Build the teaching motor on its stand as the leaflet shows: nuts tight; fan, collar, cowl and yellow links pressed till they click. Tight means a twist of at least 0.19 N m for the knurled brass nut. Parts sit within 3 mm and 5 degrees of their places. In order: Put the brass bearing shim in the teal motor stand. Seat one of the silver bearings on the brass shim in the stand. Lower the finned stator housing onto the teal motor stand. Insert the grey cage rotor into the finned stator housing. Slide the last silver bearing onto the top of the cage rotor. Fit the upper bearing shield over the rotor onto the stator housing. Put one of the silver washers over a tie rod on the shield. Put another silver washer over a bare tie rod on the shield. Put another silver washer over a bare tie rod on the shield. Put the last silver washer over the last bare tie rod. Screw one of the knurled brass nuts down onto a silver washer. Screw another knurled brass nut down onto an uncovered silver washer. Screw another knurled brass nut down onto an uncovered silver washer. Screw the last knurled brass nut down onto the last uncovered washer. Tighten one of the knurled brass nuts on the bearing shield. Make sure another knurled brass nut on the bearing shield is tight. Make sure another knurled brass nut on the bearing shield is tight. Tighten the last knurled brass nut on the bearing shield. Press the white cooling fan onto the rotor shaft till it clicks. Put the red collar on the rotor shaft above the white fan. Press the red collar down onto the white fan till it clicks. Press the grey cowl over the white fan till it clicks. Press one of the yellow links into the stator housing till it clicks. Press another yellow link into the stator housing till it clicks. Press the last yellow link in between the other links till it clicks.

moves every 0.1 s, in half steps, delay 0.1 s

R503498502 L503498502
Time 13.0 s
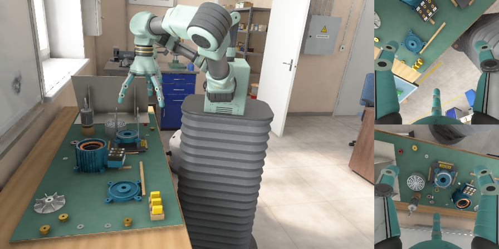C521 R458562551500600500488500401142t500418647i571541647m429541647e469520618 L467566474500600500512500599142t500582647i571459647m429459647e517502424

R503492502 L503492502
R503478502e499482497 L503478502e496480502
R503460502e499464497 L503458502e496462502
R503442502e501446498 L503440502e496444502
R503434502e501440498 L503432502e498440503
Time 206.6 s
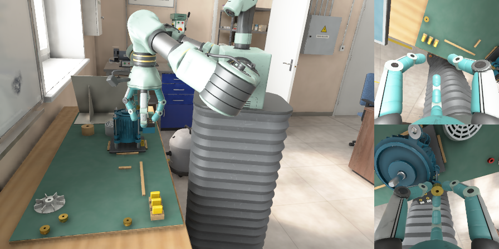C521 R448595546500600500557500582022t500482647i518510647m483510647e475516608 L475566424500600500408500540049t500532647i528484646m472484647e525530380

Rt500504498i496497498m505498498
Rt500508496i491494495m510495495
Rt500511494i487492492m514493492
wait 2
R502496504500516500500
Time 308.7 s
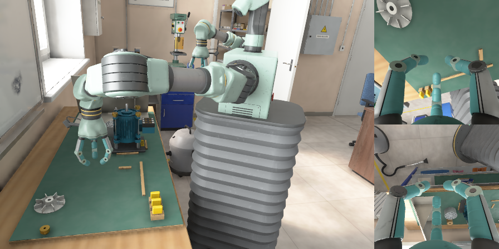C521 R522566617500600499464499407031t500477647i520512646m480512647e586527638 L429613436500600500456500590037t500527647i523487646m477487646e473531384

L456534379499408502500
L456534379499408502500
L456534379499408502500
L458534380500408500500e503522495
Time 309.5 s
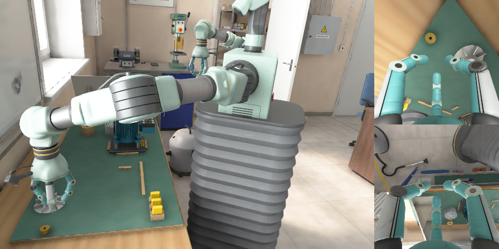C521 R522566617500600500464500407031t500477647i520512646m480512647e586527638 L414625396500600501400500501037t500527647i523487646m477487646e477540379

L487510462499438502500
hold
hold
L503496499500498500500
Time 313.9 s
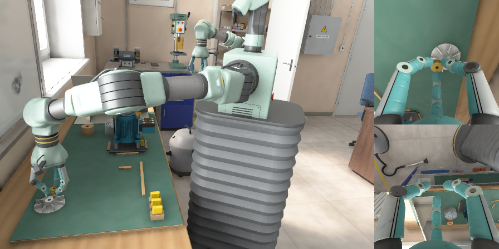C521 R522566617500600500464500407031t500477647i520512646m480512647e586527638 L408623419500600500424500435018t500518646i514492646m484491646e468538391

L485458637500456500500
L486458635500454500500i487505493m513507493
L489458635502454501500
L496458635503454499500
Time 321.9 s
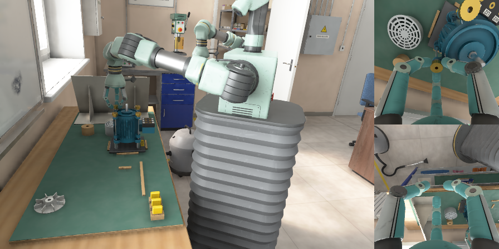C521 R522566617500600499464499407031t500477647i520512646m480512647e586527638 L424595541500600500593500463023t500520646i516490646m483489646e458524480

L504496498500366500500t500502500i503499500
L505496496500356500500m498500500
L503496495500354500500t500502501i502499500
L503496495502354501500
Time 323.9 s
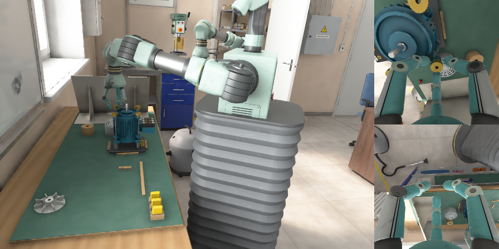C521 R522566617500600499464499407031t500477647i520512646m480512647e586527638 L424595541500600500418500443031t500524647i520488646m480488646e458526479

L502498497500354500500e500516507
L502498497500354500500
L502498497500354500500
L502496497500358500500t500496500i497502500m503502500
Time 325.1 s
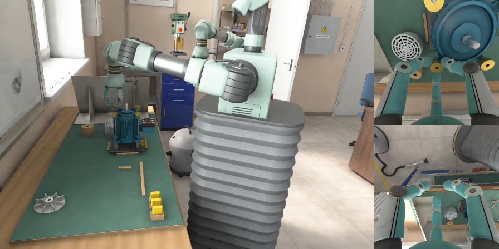C521 R522566617500600499464499407031t500477647i520512646m480512647e586527638 L424595541500600499564499423020t500518646i515491646m484491646e457528479

L502496497502516501500m512507494
L502496497502536501500
L502496497500574500500
L502496497500610500500
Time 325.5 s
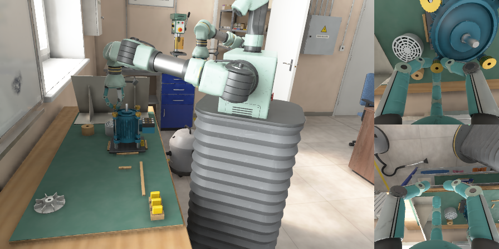C521 R522566617500600499464499407031t500477647i520512646m480512647e586527638 L424595541500600500554500416019t500517646i515491646m485491645e457528479

L502496497500634500500
L502496497500644500500
L502496497500646500500
L502496497500646500500
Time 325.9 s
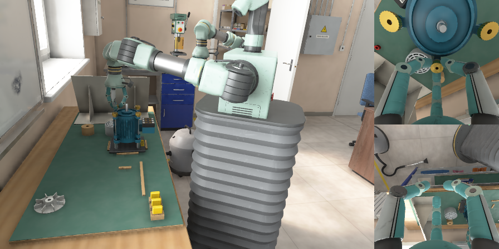C521 R522566617500600499464499407031t500477647i520512646m480512647e586527638 L424595541500600500492500400019t500517646i515491646m485491646e457528479

L502496497500646500500
L502496497500646500500i489508494
L504496498500646500500
L503496499500646500500
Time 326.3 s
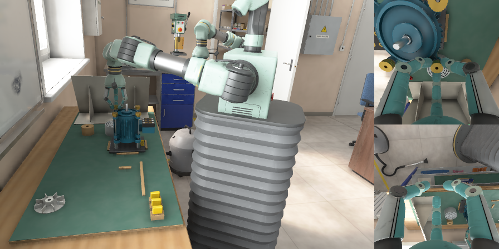C521 R522566617500600499464499407031t500477647i520512646m480512647e586527638 L424595541500600499414500450019t500517646i515491646m485491646e458526479

L504496498500648500500
L504496498501648498500
L504496498501646498500
L504496498501646498500
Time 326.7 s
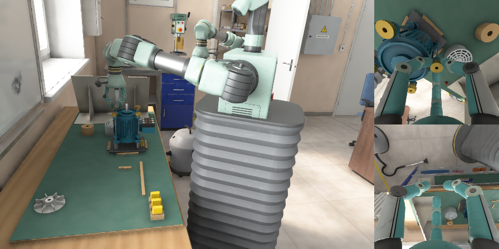C521 R522566617500600499464499407031t500477647i520512646m480512647e586527638 L424595541500600499403500523019t500517646i515491646m485491645e458526480

L504496498502646501500
L504496498502646501500
L504496498500646500500
L504496498500646500500
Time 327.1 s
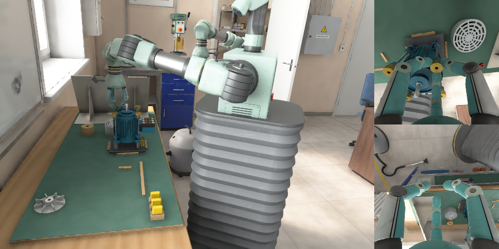C521 R522566617500600499464499407031t500477647i520512646m480512647e586527638 L424595541500600500463500593019t500517646i515491646m485491646e458525479

L504496498500648500500
L504496498500646500500m511508494
L505496496500646500500
L505496496500646500500
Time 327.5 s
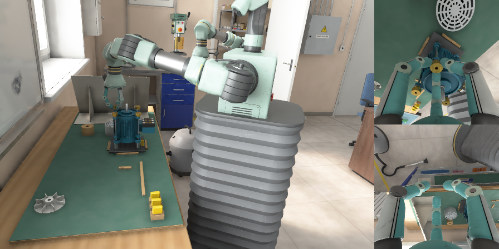C521 R522566617500600499464499407031t500477647i520512646m480512647e586527638 L424596541500600500536500593019t500517646i515491646m485491646e458525480

L503496495500646500500
L503496495500646500500
L503496495500646500500
L502496497500642500500t500493497i491507495m509506496
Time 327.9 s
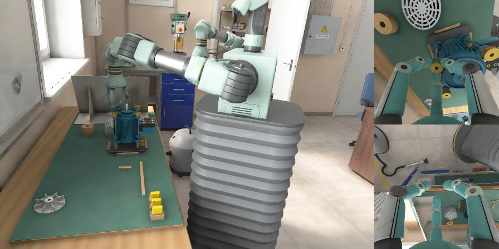C521 R522566617500600499464499407031t500477647i520512646m480512647e586527638 L424596541500600500597500523019t500517646i515491646m484491646e458525480

L502496497500614500500t500498499i497502499m503502499
L502496497500578500500t500501500i501500500m499500500
L503496495500528500500t500502500i502499500m499499500
L503496495500484500500t500503500i503498500m498498500
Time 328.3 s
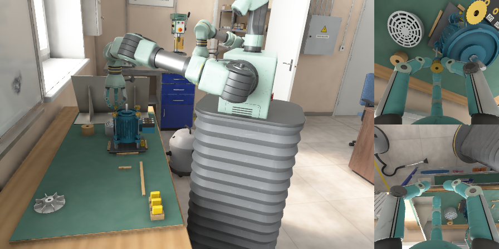C521 R522566617500600499464499407031t500477647i520512646m480512647e586527638 L424595541500600500592500461022t500519647i516490646m483491646e458524480

L502496497500432500500t500503500i503498500m498498500
L502498497500392500500
L502498497500364500500t500502500i502499500
L503498495500356500500t500502500i502500500m499499500
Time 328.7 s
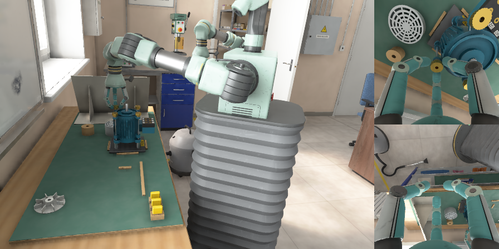C521 R522566617500600499464499407031t500477647i520512646m480512647e586527638 L424595541500600500600500490028t500522647i518488646m481489646e458524480

L503498495500354500500m499499500
L502498497502354501500
L502498497502354501500
L502496497502354501500
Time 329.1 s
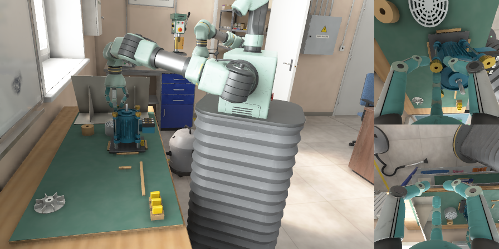C521 R522566617500600499464499407031t500477647i520512646m480512647e586527638 L424595541500600499573500568031t500523647i520488646m480488647e458525480

L503496495500354500500
L503498495500352500500
L502498497500352500500
L502498497500354500500
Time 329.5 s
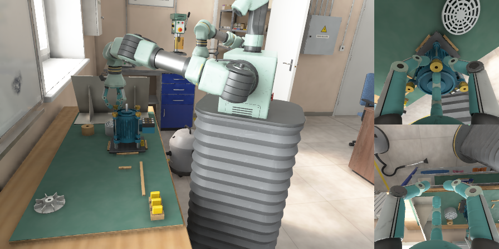C521 R522566617500600499464499407031t500477647i520512646m480512647e586527638 L424595541500600500485500599031t500523647i520488646m480488647e458525480

L502496497500354500500
L502498497500354500500
L502498497500354500500
L503498495500354500500
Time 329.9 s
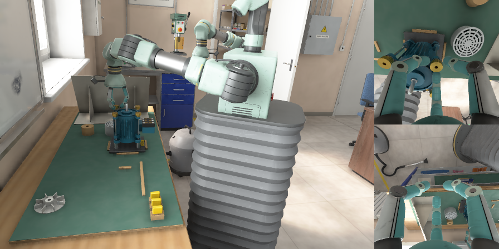C521 R522566617500600499464499407031t500477647i520512646m480512647e586527638 L424595541500600500415500553031t500523647i520488646m480488646e458526480

L503496495500354500500
L505496496500354500500
L502498497500354500500
L502498497500354500500
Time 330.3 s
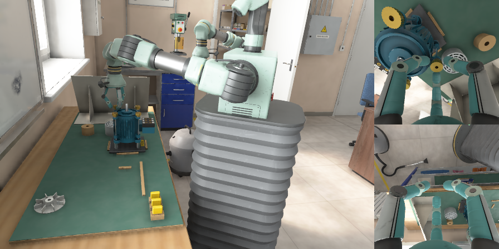C521 R522566617500600499464499407031t500477647i520512646m480512647e586527638 L424595541500600500402500481031t500523647i520488646m480488646e458526479

L502498497500354500500
L502498497500354500500
L502498497500354500500e500516507
L502498497500352500500
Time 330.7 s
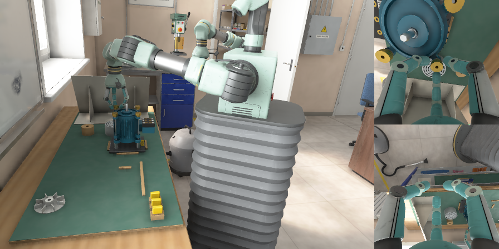C521 R522566617500600499464499407031t500477647i520512646m480512647e586527638 L424595541500600500450500413031t500523647i520488646m480488646e458526479

L503498495500352500500
L503496495500358500500t500496500i497502500m503502500
L503496495500386500500t500495500i496502500m504503500
L502496497500420500500t500495500i496502500
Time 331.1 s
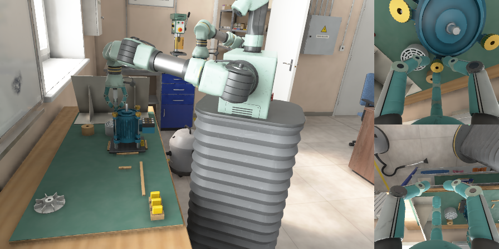C521 R522566617500600499464499407031t500477647i520512646m480512647e586527638 L424595541500600500533500406030t500523647i520489646m480488647e457528479

L502498497500456500500t500495500i496502500m504502500
Lt500499500i499500500m501500500
Lt500496498i496502498m505503498
Lt500493496i492505495m509506495
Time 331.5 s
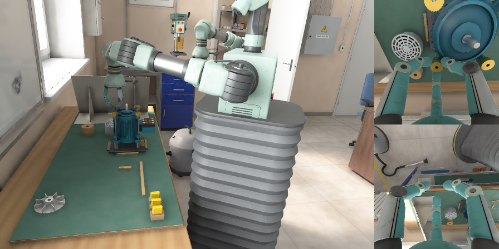C521 R522566617500600499464499407031t500477647i520512646m480512647e586527638 L424595541500600500565500424022t500519647i516490647m484490647e457528479

Lt500492496i491505495m509507494
L504498498500504500500m509507495
L504496498500516500500
L502496497500536500500
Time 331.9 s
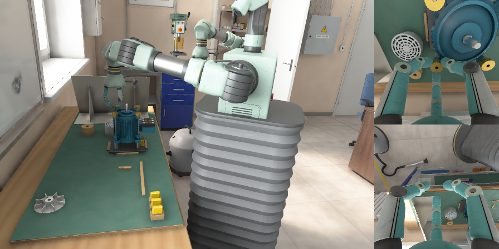C521 R522566617500600499464499407031t500477647i520512646m480512647e586527638 L424595541500600500564500424019t500518646i515491645m485491646e457528479

L502496497502574501500
L502496497502610501500
L502496497502634501500i495505497m509504496
L502496497500644500500
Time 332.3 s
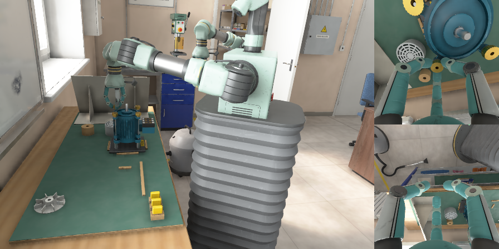C521 R522566617500600499464499407031t500477647i520512646m480512647e586527638 L424595541500600500524500403019t500518646i514490645m484492646e457528479

L502496497500646500500t500491496i493507496m511505495
L502496497500646500500t500490495i491508495m512507494
L502496497500646500500
L502496497500646500500i490508495
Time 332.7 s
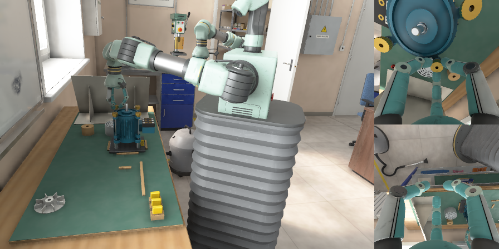C521 R522566617500600499464499407031t500477647i520512646m480512647e586527638 L424595541500600500443500418019t500517646i515491645m485491646e458527479

L502496497500646500500
L502496497502648501500
L502496497502648501500
L502496497502648501500
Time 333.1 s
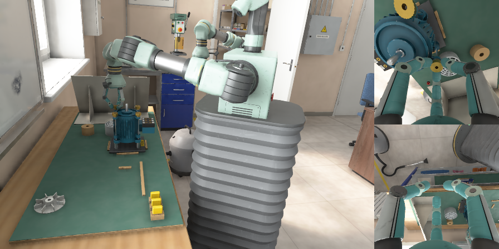C521 R522566617500600499464499407031t500477647i520512646m480512647e586527638 L424595541500600500400500490019t500517646i515491646m485491646e458526479

L502496497500646500500
L502496497500646500500
L502496497500646500500
L502496497500646500500
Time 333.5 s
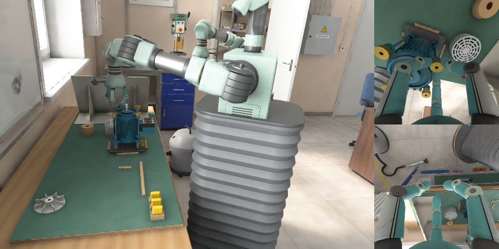C521 R522566617500600499464499407031t500477647i520512646m480512647e586527638 L424595541500600500428500569019t500517646i515491646m485491646e458526480

L502496497500646500500
L502496497500646500500
L504496498502646501500
L504496498502646501500
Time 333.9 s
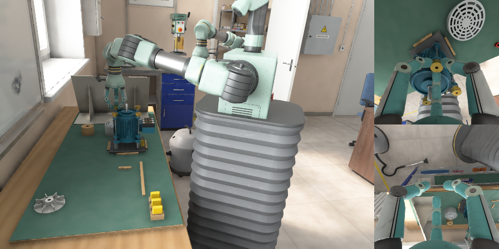C521 R522566617500600499464499407031t500477647i520512646m480512647e586527638 L424595541500600499494501600019t500517646i514491646m485491646e458525480

L504496498500648500500
L504496498500648500500
L504496498500648500500i491509494m512508493
L504496498501646498500
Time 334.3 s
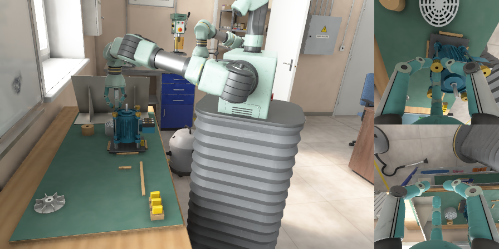C521 R522566617500600499464499407031t500477647i520512646m480512647e586527638 L424596541500600500572501569019t500517646i514491646m485491646e458525480

L504496498500646500500
L504496498500640500500t500492497i494507496m509506495
L504494498500614500500t500497499i498502499m503502499
L502494497500578500500t500501500i501499500m500499500
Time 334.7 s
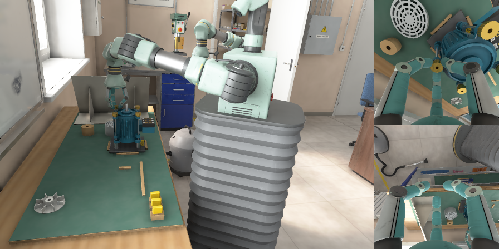C521 R522566617500600499464499407031t500477647i520512646m480512647e586527638 L424596541500600500598500482019t500518646i514491645m484491646e458525480

L503496495500528500500t500502500i502499500m499499500
L503496495500484500500t500503500i503499500m498498500
L503498495500430500500t500503499i503499500
L502498497500390500500
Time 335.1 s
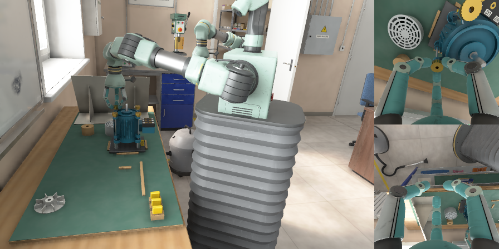C521 R522566617500600499464499407031t500477647i520512646m480512647e586527638 L424595541500600500594500467025t500521646i516489646m482490647e458524480

L502498497500364500500t500501500
L502498497500356500500i502499500m499499499
L503498495500354500500t500501501m499499500
L503498495500354500500i502500501
